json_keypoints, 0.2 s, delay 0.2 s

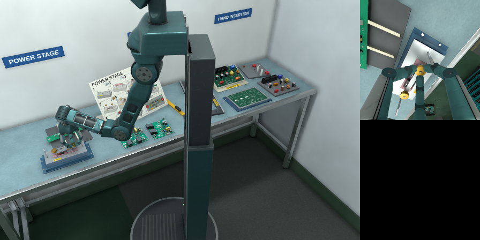R 490 -144 85, 0 0 -100, -36 93 0, 17, tips 0 -16 151, 16 9 152, -14 8 151. Base. Camera 27 1038 1145, -5 -78 -62, -100 7 -1
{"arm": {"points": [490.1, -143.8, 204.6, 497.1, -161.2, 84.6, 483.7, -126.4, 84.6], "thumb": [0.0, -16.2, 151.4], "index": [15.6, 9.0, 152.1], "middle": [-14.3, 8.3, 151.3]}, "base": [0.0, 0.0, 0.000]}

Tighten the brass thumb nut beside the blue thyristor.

{"arm": {"points": [489.6, -143.9, 204.4, 486.2, -157.9, 84.3, 493.2, -128.6, 84.4], "thumb": [0.0, 6.9, 138.4], "index": [-15.4, -9.0, 129.1], "middle": [13.0, -7.9, 131.1]}}
